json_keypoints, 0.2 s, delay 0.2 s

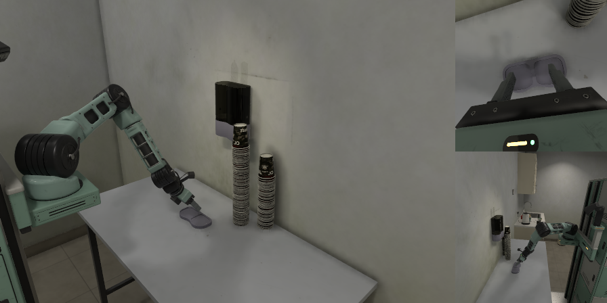R 749 -27 76, 59 0 -81, 0 -100 0, 68. Camera 31 -1064 841, 61 69 -38, 75 -66 0
{"arm": {"points": [679.1, -26.6, 173.5, 749.5, 17.1, 76.2, 749.4, -70.7, 76.4]}}

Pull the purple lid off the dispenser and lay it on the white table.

{"arm": {"points": [638.4, -26.1, 242.7, 708.8, 38.6, 145.3, 708.7, -91.4, 145.6]}}
